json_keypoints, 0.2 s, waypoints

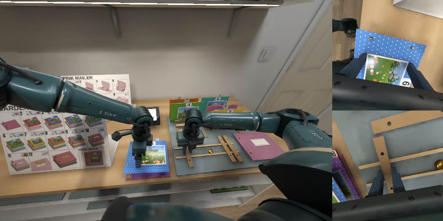R 368 -233 27, 0 -1 -100, -24 -97 1, 19. L 405 -14 68, 5 17 -99, 96 -27 0, 94. Base. Camera 111 -30 512, 75 -27 -61, -34 -94 0
{"right": {"points": [368.7, -232.2, 147.4, 373.0, -214.0, 27.3, 363.8, -251.9, 27.5]}, "left": {"points": [399.8, -33.8, 186.2, 460.3, -29.6, 68.0, 350.5, 1.7, 68.0]}, "base": [0.0, 0.0, 0.000]}

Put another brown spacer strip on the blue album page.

{"right": {"points": [368.9, -232.1, 147.3, 370.9, -223.1, 27.2, 366.2, -242.5, 27.3]}, "left": {"points": [399.5, -32.7, 178.1, 455.4, -28.1, 60.0, 355.4, 0.4, 59.5]}, "base": [0.1, 0.2, 0.000]}
